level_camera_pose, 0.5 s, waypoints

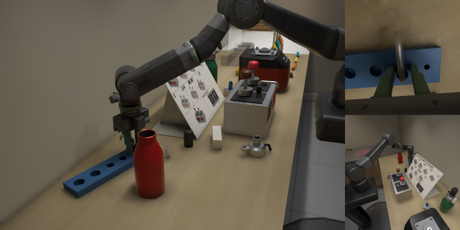R -142 500 904, 0 100 1, 66 0 75, 29. Base. Camera 540, -2 40 92, 100 4 0
R464625476500600501566500575029 B500500500

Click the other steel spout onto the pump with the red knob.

R465624476500600501566500575000
